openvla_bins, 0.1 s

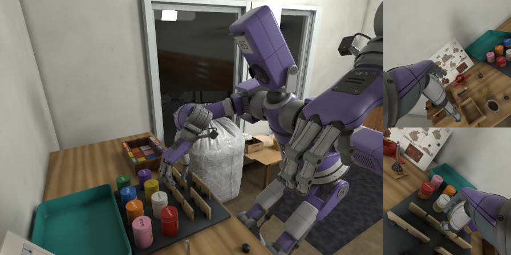R -48 173 735, 3 93 36, -84 22 -50, 24, tips 15 27 124, 21 66 125, 4 66 126, -12 67 122. L 181 56 311, 3 93 36, 93 -16 34, 96, tips 15 12 123, 21 -106 124, 4 -106 125, -13 -107 122. Base. Camera 528, -3 -93 -36

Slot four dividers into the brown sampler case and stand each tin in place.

129 137 132 128 128 128 63 128 128 128 128 128 128 128 128 128 128 128 128 128 128 128 128 128 128 255 128 128 128 128 128 128 128 128 128 128 128 128 128 128 128
